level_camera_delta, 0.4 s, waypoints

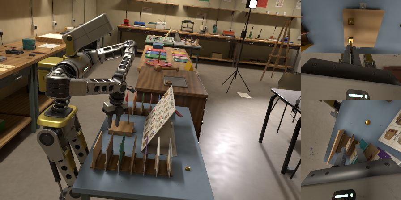R -126 563 1130, -8 99 9, 80 1 60, 30. L -139 624 1462, 0 100 0, -24 0 -97, 5. Base. Camera 742, 3 35 94, 100 -10 0

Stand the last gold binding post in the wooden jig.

R442525477506572501500 L500500500500500500495 B500500500
